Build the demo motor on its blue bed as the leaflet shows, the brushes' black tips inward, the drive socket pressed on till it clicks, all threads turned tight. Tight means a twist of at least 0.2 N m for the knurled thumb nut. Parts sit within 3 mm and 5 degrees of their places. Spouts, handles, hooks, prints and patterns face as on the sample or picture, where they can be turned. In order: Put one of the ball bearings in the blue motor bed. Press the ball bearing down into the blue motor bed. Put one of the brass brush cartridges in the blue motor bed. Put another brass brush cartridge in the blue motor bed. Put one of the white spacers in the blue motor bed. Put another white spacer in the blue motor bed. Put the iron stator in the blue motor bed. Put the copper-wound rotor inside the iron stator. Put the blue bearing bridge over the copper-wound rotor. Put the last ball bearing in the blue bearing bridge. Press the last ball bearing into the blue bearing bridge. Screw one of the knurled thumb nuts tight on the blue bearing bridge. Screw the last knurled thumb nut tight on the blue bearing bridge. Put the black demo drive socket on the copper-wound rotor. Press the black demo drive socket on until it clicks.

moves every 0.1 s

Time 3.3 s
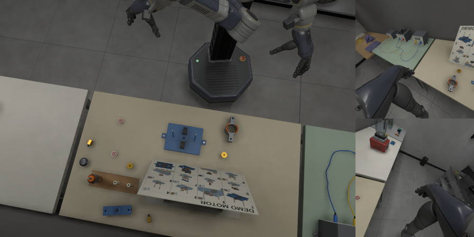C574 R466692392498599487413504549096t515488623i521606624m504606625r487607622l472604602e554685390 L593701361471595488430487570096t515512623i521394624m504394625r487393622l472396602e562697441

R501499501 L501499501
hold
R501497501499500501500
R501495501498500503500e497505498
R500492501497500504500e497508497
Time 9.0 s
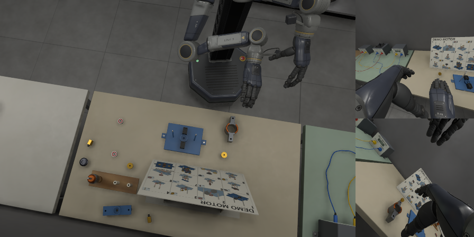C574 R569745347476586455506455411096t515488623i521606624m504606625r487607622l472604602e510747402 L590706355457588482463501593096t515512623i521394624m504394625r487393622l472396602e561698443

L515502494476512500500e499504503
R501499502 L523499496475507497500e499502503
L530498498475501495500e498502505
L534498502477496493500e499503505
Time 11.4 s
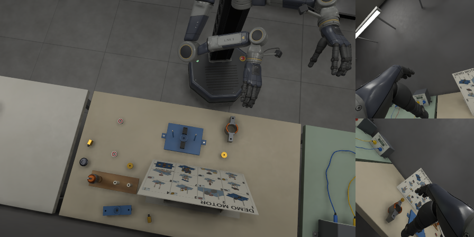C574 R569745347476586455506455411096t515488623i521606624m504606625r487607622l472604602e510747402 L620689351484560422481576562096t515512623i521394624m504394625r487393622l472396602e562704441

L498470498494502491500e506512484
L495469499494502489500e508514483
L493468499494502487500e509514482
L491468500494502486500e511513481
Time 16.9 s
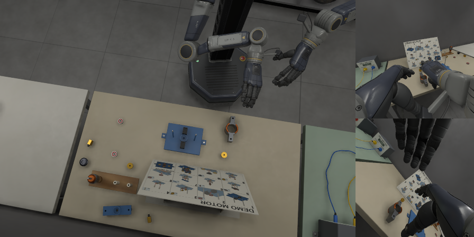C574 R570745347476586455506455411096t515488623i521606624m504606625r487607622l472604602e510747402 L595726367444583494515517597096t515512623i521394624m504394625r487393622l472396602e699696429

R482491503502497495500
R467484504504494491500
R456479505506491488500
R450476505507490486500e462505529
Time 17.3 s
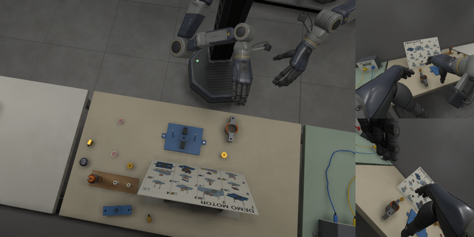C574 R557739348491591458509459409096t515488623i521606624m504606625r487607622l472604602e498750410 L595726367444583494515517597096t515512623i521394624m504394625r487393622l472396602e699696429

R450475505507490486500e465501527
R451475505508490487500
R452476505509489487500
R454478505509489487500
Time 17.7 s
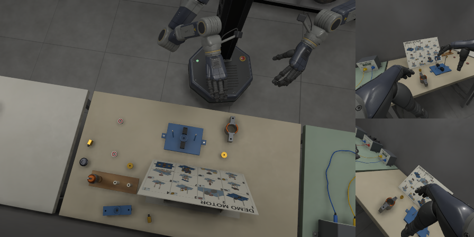C574 R537729350516594470515468407096t515488623i521606624m504606625r487607622l472604602e485750420 L595726367444583494515517597096t515512623i521394624m504394625r487393622l472396602e699696429

R458479505508490488500
R468483505506492491500
R480489504505494495500
R492495502
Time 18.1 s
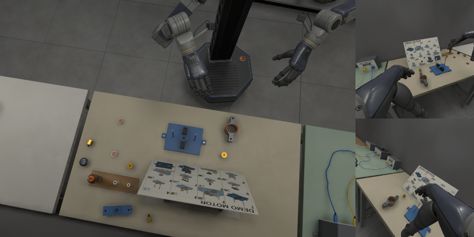C574 R522721353531593482523474406096t515488623i521606624m504606625r487607622l472604602e479746423 L595726367444583494515517597096t515512623i521394624m504394625r487393622l472396602e699696429

R499498501
R501499501500500500500
hold
hold
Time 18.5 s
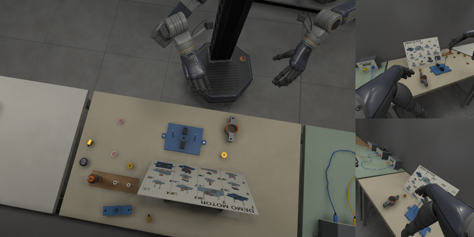C574 R522721353532593483524475406096t515488623i521606624m504606625r487607622l472604602e479745422 L595726367444583494515517597096t515512623i521394624m504394625r487393622l472396602e699696429

B504497499
B511492496
B519486493
B527481490
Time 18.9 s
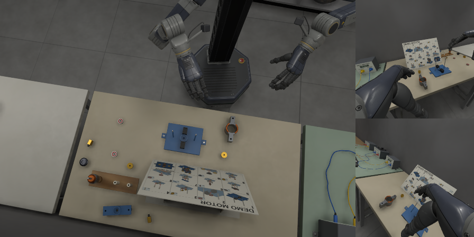C574 R519720350531593482523474406096t515488623i521606624m504606625r487607622l472604602e476745419 L592725363444583494516518597096t515512623i521394624m504394625r487393622l472396602e696696423

B534475487
B539471485
B544467484
B548464482
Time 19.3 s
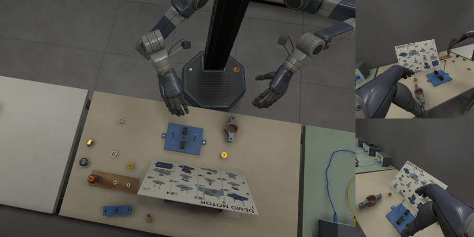C574 R498721332531593481518475405096t515488623i521606624m504606625r487607622l472604602e462745406 L571726342444583498521517596096t515512623i521394624m504394625r487393622l472396602e682696400

B551462480
B553460480
B554459480
B554459479
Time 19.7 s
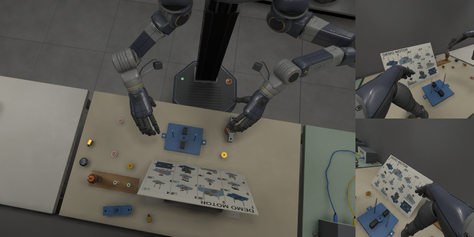C574 R472721313529593479512475404096t515488623i521606624m504606625r487607622l472604602e441745390 L546726319444583501527517595096t515512623i521394624m504394625r487393622l472396602e660696371

B553461479
B550463481
B547465483
B542469484
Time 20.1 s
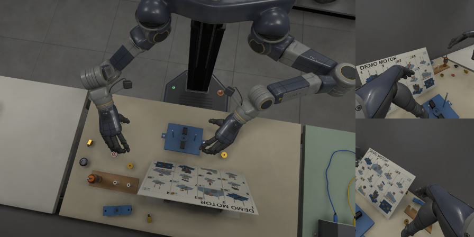C574 R447721297528593477506475403096t515488623i521606624m504606625r487607622l472604602e420745375 L521726298444583504533517593096t515512623i521394624m504394625r487393622l472396602e638696343

B537473486
R502499502 B530477488
B524482491
B516488494
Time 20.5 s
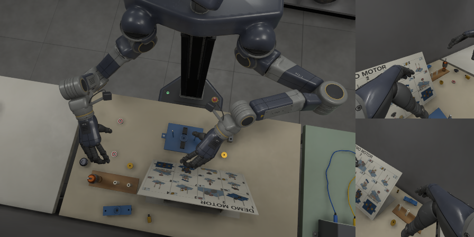C574 R432721289528593477503475403096t515488623i521606624m504606625r487607622l472604602e406745367 L506726288444583506536517592096t515512623i521394624m504394625r487393622l472396602e623696327

B509494497
hold
hold
hold
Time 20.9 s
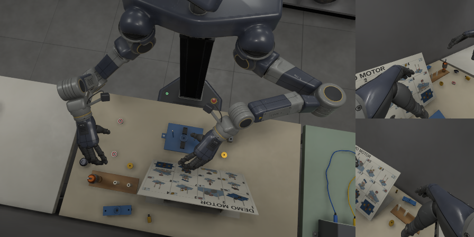C574 R431721288527593476503475403096t515488623i521606624m504606625r487607622l472604602e404745366 L506726287444583506536517592096t515512623i521394624m504394625r487393622l472396602e621696324

hold
hold
hold
hold
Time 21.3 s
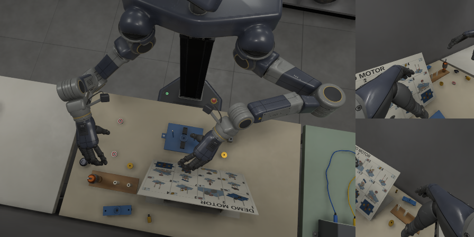C574 R431721288527593476503475403096t515488623i521606624m504606625r487607622l472604602e404745366 L505726287444583506536517592096t515512623i521394624m504394625r487393622l472396602e621696324

hold
hold
Ri499500500m500493500r500499500
Ri497500500m500467494r500480501l501492504
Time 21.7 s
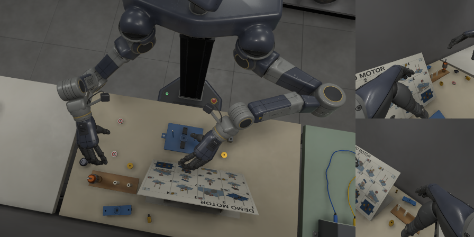C574 R431721288527593476503475403096t515488623i521606624m504605625r487606622l472604602e404745366 L505726287444583506536517592096t515512623i521394624m504394625r487393622l472396602e621696324

Ri495500500m501445473r501448487l503463506
Ri495500500m502450457r502438457l507439486
Rm502473461r502459447l506448460
Rl504475456
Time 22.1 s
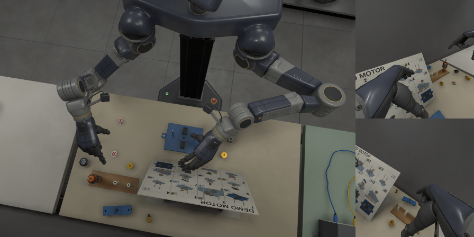C574 R431721288527593476503475403072t515488623i515605624m506544581r490540575l479539578e404745366 L505726287444583506536517592096t515512623i521394624m504394625r487393622l472396602e621696324

Rm500498493r501499488l500497475
Rm500500495r500500498l501500492
Rr500500498l501500498
Rr500501497l500500496
R500500501t500502501i500494502
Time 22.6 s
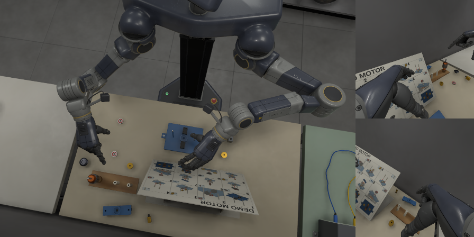C574 R431721288527593476503475403072t515488623i515605624m506544575r490540568l479539562e404745366 L505726287444583506536517592096t515512623i521394624m504394625r487393622l472396602e621696324

R500504501500499502500t500511502i500484502r500500498 L505502502
R500509501501498505500t500512501i500484501r500500499 L512504502499501500500
R499517502501497510500t500513501i500489500 L524509503498502501500
R498526503502496515500t500508500i500490499 L536513505498503502500e526517538
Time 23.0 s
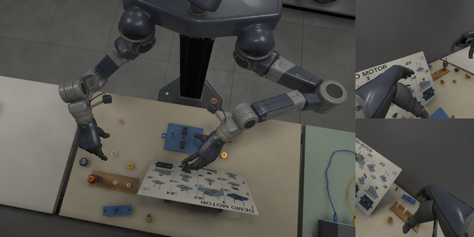C574 R430726288520595478507476403051t515500626i515588625m506544575r490540566l478539560e405747367 L511728287444583506537518591096t515512623i521394624m504394625r487393622l472396602e625699330

R498531503502496517500i500488500 L543516505497503502500e527519548
R498533503501496518500t500503498i500488500 L545517505497503502500e524523552
R498534503501495518500t500509499i500495500 L546517505497503501500e517532553
R497534503501496518500t500511500i500497500 L546517505497503501500e510537553
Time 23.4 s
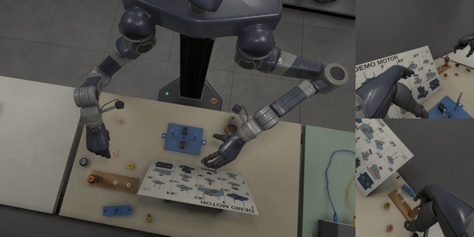C574 R429739289499598481518481403039t515506624i515576625m506544575r490540566l478539560e408752372 L527734289442581505540523589096t515512623i521394624m504394625r487393622l472396602e636710352

R497535503501497519500t500512500i500498500 L545518505497504501500e503539550
R497536503501497519500i501490499m500500499l501500499 L545518505497504501500e496539545
R497536503500496518500t500499500i500499500m500500499l501500500 L545518505497504502500e492534541
R497536503500497518500t500502500i500498500 L545518505497504502500
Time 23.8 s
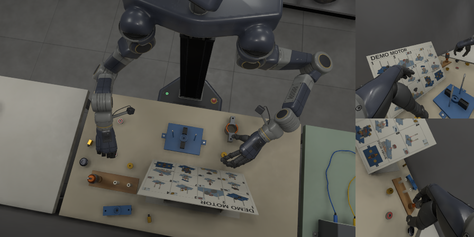C574 R426756290470594482528490405024t515518624i516570625m506544574r490540566l479539559e413759380 L550743290439579505543528585096t515512623i521394624m504394625r487393622l472396602e635727374

R497536503499498519500i499504500m500500501 L543517505497504501500
R497537503498498519500 L541516505497503501500
R498536503498498518500e529519526 L532512504498503500500
R499534503498498517500e530516525 L521508502499502500500
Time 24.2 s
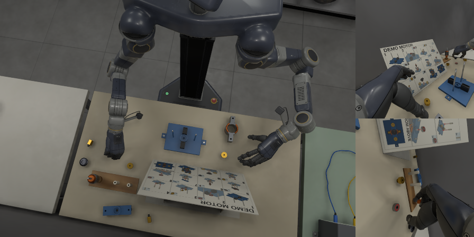C574 R424772291446581479533497406024t515519624i515574625m506544575r490540566l479539560e425768390 L567750292437578504547533582096t515512623i521394624m504394625r487393622l472396602e630736383

R500527502498499512500 L510504501
R500520501499499505500
R499512501
R499504501500500500500
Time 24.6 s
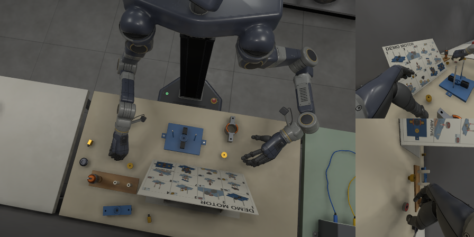C574 R424780291437574477535500406024t515519624i515574625m506544575r490540566l479539560e434772396 L570751292437578505547533582096t515512623i521394624m504394625r487393622l472396602e630737384

hold
hold
hold
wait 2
R498501502
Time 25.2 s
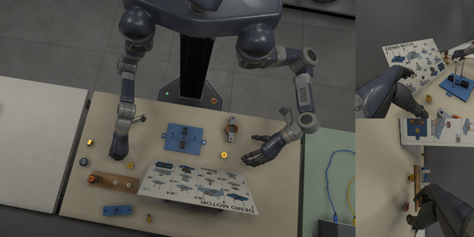C574 R424781291437574477535500406024t515519624i515574625m506544575r490540566l479539560e434772396 L570751292438578505547533582096t515512623i521394624m504394625r487393622l472396602e630737384

hold
hold
hold
R500505500
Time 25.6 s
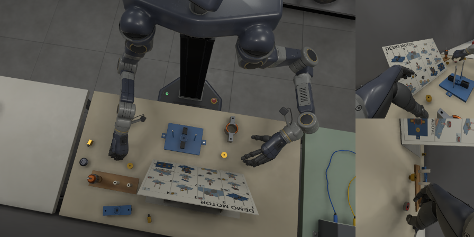C574 R423781291437574477535500406024t515519624i515574625m506544575r490540566l479539560e434772397 L570751292438578505547533582096t515512623i521394624m504394625r487393622l472396602e630737384

R500510498
R499511499
R499509500
R500505501
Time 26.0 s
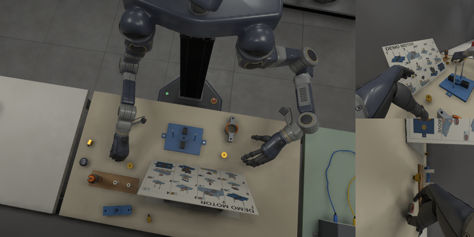C574 R423786290437574477535500406024t515519624i515574625m506544575r490540566l479539560e435773398 L570751292438578505547533582096t515512623i521394624m504394625r487393622l472396602e630737384

hold
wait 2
Rt500505500i500496500
hold
Rt500505500i500496500
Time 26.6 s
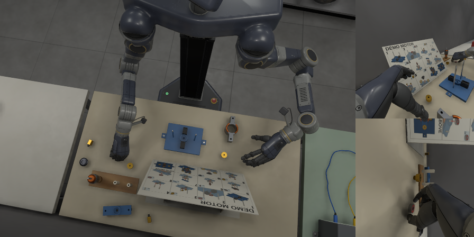C574 R423786290437574477535500406021t515522624i515572625m506544575r490540566l479539560e436773398 L570751292438578505547533582096t515512623i521394624m504394625r487393622l472396602e630737384

Rt500504500i500496500
Rt500504500i500496500
Rt500504500i500496500
Rt500504500i500496500
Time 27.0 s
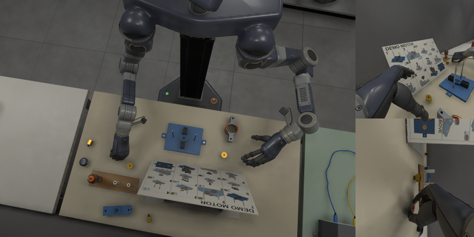C574 R423786290437574477535500406013t515527624i515567625m506544575r490540566l479539560e436773398 L570751292438578505547533582096t515512623i521394624m504394625r487393622l472396602e630737384

Rt500505500i500496500
Rt501501500i500499500
Rt501505498i501495498m500500499r500500499l500500499
Rt501509497i501490497m500500497r500500497l500500497
Rt501511497i501489497
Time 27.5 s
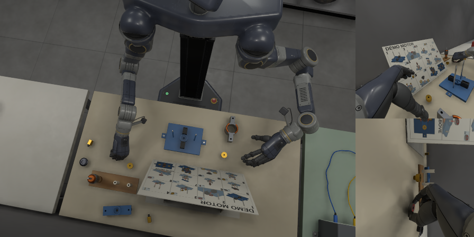C574 R423786290437574477535500406011t515529624i516565625m506544574r490540565l479539559e436773398 L570751292438578505547533582096t515512623i521394624m504394625r487393622l472396602e630737384

Rm500500497r500500497l501500497
Rm500500497r500500497l501501497
Rm500500497
Rm500500497r500500497l500500498
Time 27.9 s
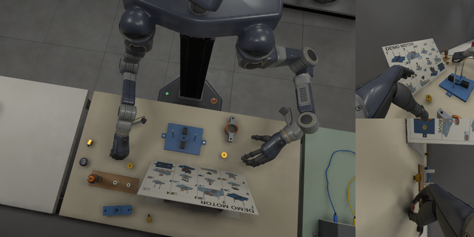C574 R423786290437574477535500406010t515529624i515565625m506544570r490540561l479540555e436773398 L570751292438578505547533582096t515512623i521394624m504394625r487393622l472396602e630737384

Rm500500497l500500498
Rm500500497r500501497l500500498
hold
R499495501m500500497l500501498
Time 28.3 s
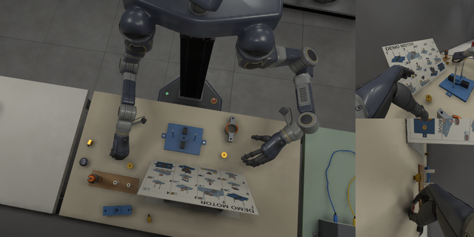C574 R423786290437574477535500406010t515529624i515565625m506544566r490541558l479540552e436773398 L570751292438578505547533582096t515512623i521394624m504394625r487393622l472396602e630737384

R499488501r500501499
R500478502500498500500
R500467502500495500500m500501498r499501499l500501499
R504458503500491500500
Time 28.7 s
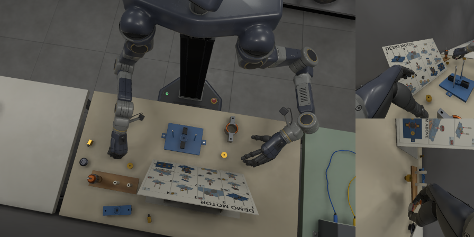C574 R423777291438574475538500407010t515529624i515565625m506544563r490542557l478541551e430771395 L570751292438578505547533582096t515512623i521394624m504394625r487393622l472396602e630737384

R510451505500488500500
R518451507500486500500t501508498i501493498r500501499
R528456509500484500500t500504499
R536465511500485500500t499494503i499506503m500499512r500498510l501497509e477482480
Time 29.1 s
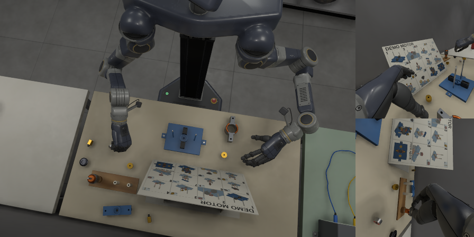C574 R432756292445574462556500417000t516540621i517555622m507545562r490543556l478542551e416763387 L570751292438578505547533582096t515512623i521394624m504394625r487393622l472396602e630737384

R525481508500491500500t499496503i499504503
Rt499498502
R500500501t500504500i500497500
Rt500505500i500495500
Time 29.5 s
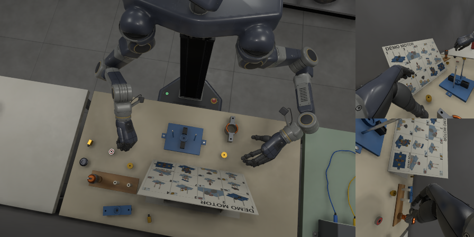C574 R439752294448574458563500422000t515538624i516558625m507544574r490540566l479539560e413760383 L570751292438578505547533582096t515512623i521394624m504394625r487393622l472396602e630737384

Rt500504500
Rt500504500i501496500
Rt500501500i500496500
R497502501500501500500t500489500i499509500
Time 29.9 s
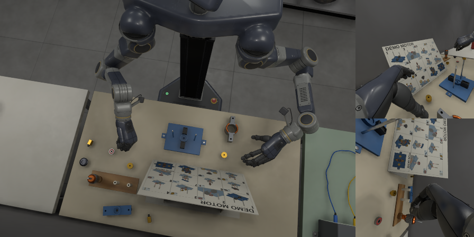C574 R439752294448574458563500422000t515541624i516554626m507544574r490540566l479539560e413760383 L570751292438578505547533582096t515512623i521394624m504394625r487393622l472396602e630737384

R494506501500504500500t500480500i499518500
R488512500500509500500t500481500i499519499
R482519499500514500500
R479524499500517500500
